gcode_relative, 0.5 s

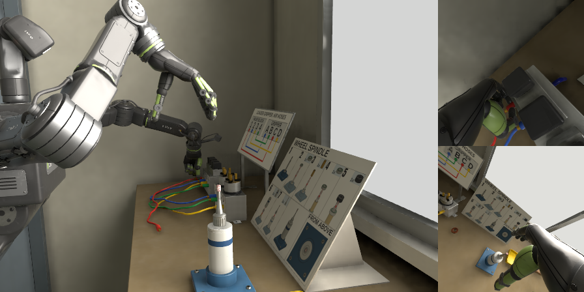R 431 -263 368, 0 0 -100, 100 0 0, 96, tips 15 -12 123, 21 106 124, 4 106 125, -13 107 122, -28 104 102. L 556 477 38, -2 -26 -96, -4 -96 26, 2, tips 18 -34 107, 18 -57 108, 6 -45 62, -10 -43 56, -22 -42 51. Base. Camera 352 -1050 418, 19 97 -15, 98 -20 -3

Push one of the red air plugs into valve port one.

T1 G91 G1 X0.1 Y0.1 Z0.0
T2 G91 G1 X2.6 Y0.1 Z0.5 A0.0 B0.0 C0.0 S0.0
T2 M100 (thumb) 0.9 -4.3 -2.8
T2 M100 (index) 0.8 3.9 -2.7
